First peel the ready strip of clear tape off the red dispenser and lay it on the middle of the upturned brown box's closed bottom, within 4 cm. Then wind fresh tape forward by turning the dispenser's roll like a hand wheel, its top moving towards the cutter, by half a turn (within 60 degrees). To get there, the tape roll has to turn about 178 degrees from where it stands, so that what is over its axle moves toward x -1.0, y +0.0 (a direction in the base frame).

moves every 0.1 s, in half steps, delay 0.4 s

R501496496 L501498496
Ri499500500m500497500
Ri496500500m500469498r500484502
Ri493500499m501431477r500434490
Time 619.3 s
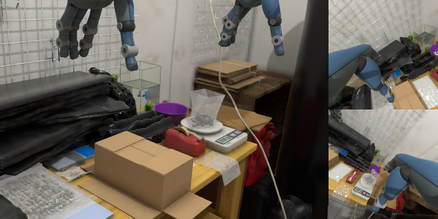C520 R572541526500600500422500563153t526483696i537667699m507668700r478668694e644377482 L468545466500600500578500437153t526517696i537333698m507332700r478331694e509398368

Ri492500499m503416440r502407454
R501496498i494501499m503442434r504424417
Rm502477455r503468429
Ri499500500
Rm501499490r500500490
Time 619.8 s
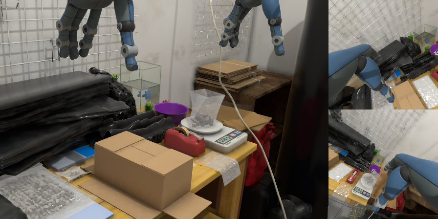C520 R572541526500600500422500563138t526483696i533666698m507628694r478639695e644377482 L468545466500600500578499437153t526517696i537333698m507332700r478331694e509398368

Rt500501500i500499500
R490504489501510503500t500509502i500491503
R474518478501524506500t500514502i500487502m500500499
R461532468502538508500t500513501i499483501
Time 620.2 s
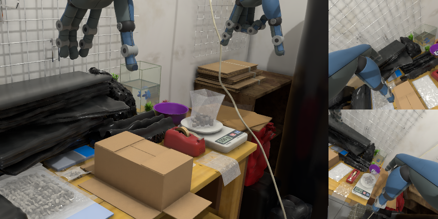C520 R572541526500600500422500563110t527482696i527668697m510570626r481565609e644377482 L468545466500600500578500437153t526517696i537333698m507332700r478331694e509398368

R452540464501544510500i499489500 L501498496
R449542462501548510500i500489500
R450542460501548510500t500500498i500488500
R450542460502548511500t500504498i500489500
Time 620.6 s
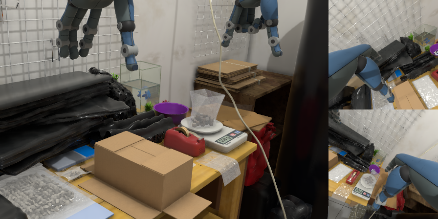C520 R571542525499600499425499566098t526490698i527658700m511570620r481564606e641378481 L468545466500600500578500437153t526517696i537333698m507332700r478331694e509398368

R450542460502548511500t500510500i500489500
R450542460502548511500t500512500i500488500
R450542460501548510500t500512500i500489498
R450544460501546510500t500511500i502488489
